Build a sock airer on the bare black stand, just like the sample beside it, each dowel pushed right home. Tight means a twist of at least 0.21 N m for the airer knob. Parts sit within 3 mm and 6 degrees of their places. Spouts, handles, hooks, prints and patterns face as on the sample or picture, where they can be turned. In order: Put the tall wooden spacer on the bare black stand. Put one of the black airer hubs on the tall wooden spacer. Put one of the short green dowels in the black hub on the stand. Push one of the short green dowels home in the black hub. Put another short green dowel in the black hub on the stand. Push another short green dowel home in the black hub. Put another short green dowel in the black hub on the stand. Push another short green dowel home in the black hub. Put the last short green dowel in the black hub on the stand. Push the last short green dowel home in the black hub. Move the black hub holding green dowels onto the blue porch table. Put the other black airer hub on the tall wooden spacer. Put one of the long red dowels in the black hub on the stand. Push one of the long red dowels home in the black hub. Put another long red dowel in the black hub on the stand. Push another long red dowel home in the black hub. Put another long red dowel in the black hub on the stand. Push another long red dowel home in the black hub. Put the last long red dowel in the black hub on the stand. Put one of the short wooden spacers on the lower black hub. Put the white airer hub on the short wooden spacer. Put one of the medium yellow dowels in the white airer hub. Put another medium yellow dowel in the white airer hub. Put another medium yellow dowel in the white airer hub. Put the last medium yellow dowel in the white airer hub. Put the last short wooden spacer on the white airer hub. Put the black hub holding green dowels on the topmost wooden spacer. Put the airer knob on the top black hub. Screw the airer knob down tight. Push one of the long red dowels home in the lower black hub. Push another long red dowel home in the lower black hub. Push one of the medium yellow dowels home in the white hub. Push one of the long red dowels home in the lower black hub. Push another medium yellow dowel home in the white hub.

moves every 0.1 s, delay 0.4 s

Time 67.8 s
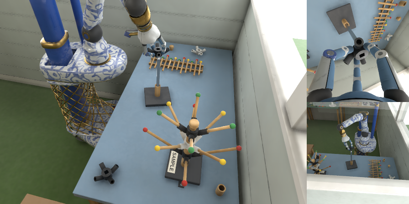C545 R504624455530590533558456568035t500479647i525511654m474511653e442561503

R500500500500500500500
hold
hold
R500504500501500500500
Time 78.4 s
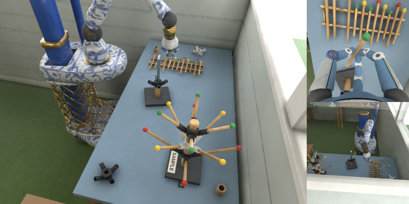C545 R526667508512595529578509439004t500485646i505505645m494505644e457565523

R507495451517516497500
R503497457515514497500
R500499466512511498500
R497500473510508499500
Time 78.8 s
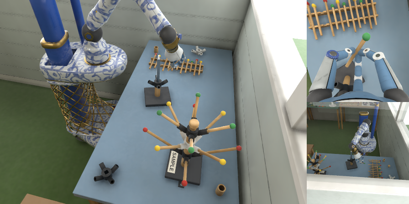C545 R534663484529585545558522421004t500485646i505505645m494505644e465572507

R496501483506505499500
R496502491503503499500e502505494
R497502497
hold
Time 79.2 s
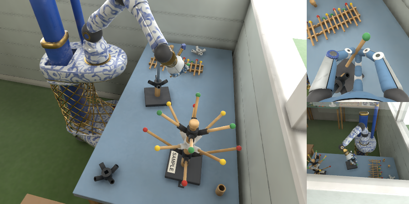C545 R536661465542572555542539418004t500485646i505505645m494505644e469580492

hold
hold
hold
R497500499500500501500
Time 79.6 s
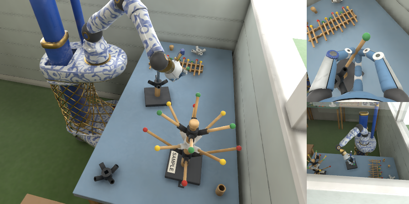C545 R535661460545568558538544418004t500485646i505505645m494505644e470583487

R495501498500500503500
R494503498
R495504499
R495503499501499501500
R495503499503498501500
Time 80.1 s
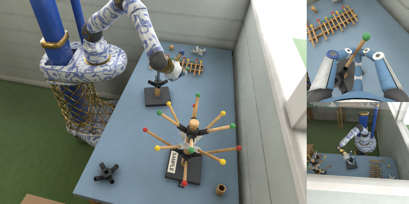C545 R534661460545569557537544418004t500485646i505505645m494505644e470583487

R497503499506496501500
R499502499508494501500
R500503499511492501500
R500503499513491501500
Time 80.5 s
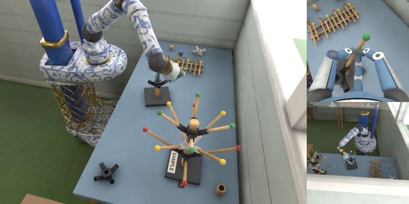C545 R531663459543569559537546419004t500485646i505505645m494505644e470583487

R499503498512492501500
R499502499510493500500
R499502500507495500500
R499501500505497500500
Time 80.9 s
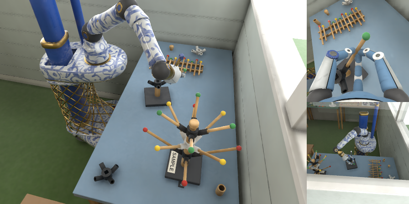C545 R531663460535561571544556430004t500485646i506505645m495505644e472590480

hold
hold
hold
Rt500509496i491494494m508495495
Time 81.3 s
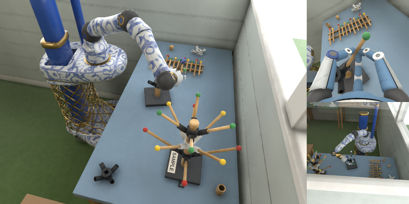C545 R531664460528551581549565442004t500484646i506504645m495505644e473600473

R499500498500499499500t500499500i499500500m501500500
R498498496500500500500i501500500m499500500e495500494
R498496493t500499500i501501500m499501500e492499493
R501490491498502500500t500499499i501501499m498501499e492496494
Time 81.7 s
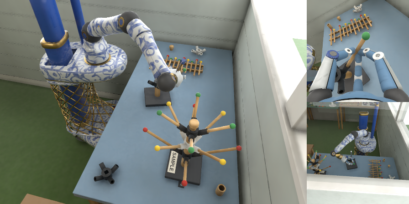C545 R531664460528550582550565443004t500484646i506504645m495505644e474602472

R506485491496503500500t500497500i506504500m494503501e494493499
R513480497494504499500t500499500i507503501m493503502
R519477502492506498500m493502502
R520479505492507498500i504501501
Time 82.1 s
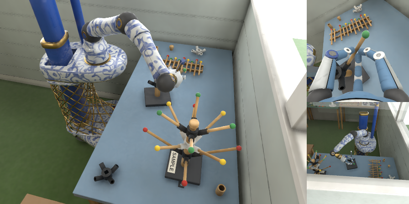C545 R530663457528550582550565443008t500483647i508505645m493506645e472602470

R517482505493506498500m497501501
R513487503495504499500
R508492502497502499500
hold
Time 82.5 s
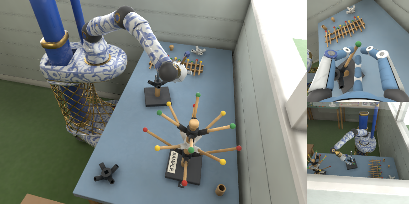C545 R537654456535557574546558433018t500481647i514508646m486508646e470596472

R501499500499501500500
hold
hold
hold
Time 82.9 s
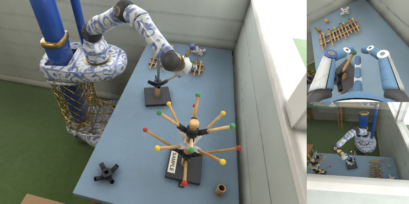C545 R541649457539561569544553428021t500481647i516509646m484509647e470591477

R504504500
R508508500500499499500
R513514503
R514517506
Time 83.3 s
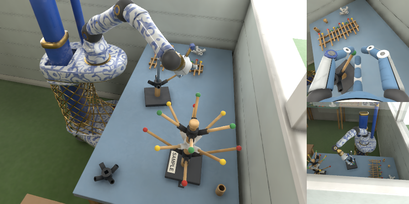C545 R542649457539562568543553427021t500481647i516509646m484509647e470591478

R507515506
R498511502500500500500
R492509500500499500500
R491509499500498501500
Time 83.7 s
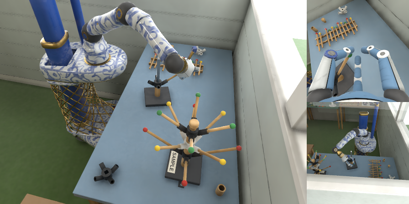C545 R546654458539561568544553427021t500481647i516509646m484509647e472594477

R487511498
R483512497
R484510497
R487508497t500501500
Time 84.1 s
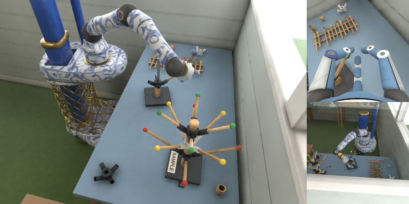C545 R546658459539561569545553428021t500481647i516509646m484509647e473595477

hold
hold
hold
R497502498
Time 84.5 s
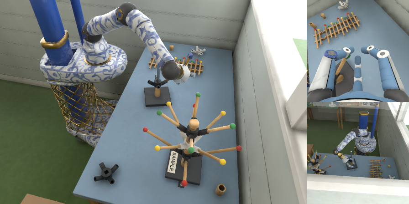C545 R541662459538561569544554428021t500481647i516509646m484509647e472594476

R501497498
R501489492
R500482487499499499500
R500481488498498499500
R503484494495497498500
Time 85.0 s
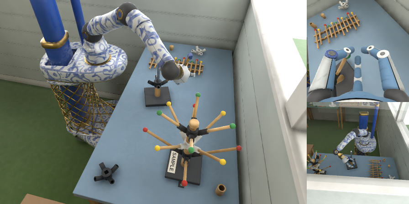C545 R541662459538562569544554428020t500482647i516509646m484509647e472595476

R509490506491494498500
R515495520488491498500
R518500534484487498500
R517504543481485498500
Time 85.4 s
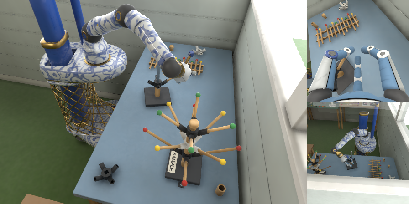C545 R541656455537563569545552428020t500482647i516509646m484509647e471596474

R512508552480483499500e508477549
R506511556480482501500
R501514560481482502500
R497516561482482503500
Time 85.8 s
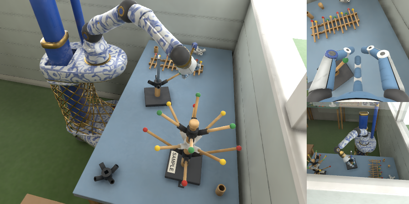C545 R547654462530573561556538427020t500482647i516509646m484509647e474591482

R495518560483482504500
R495520558484482505500
R496524558485482506500
R496527556486483506500
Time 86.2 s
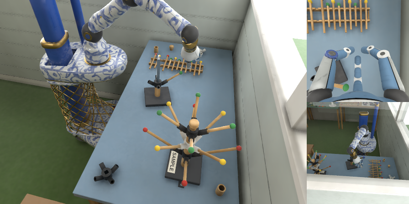C545 R550660486517588544574518436020t500482647i516509646m484509647e475582503

R496529550488484506500e508512539
R496529544490486506500
R496529534493489505500
R497526524495492504500
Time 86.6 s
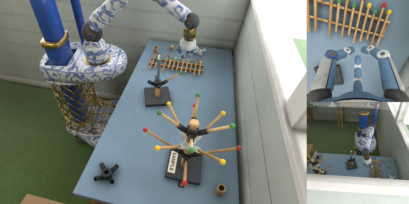C545 R547669511501597524588510455020t500482647i516509646m484509647e475579522

R497520514497496502500
R498514507499498501500
R498507502
hold
